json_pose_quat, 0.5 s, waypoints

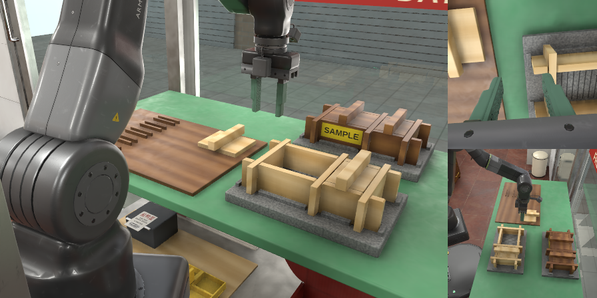R 497 -249 148, -1 0 -100, -50 -87 1, 46. Base. Camera -330 -223 431, 90 7 -42, 8 -100 1
{"arm": {"position": [0.497, -0.249, 0.148], "rotation": [0.003, 0.967, -0.257, -0.006], "gripper": 0.046}, "base": [0.000, 0.000, 0.000]}

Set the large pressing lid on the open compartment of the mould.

{"arm": {"position": [0.583, -0.169, 0.122], "rotation": [0.000, 0.967, -0.256, -0.004]}}
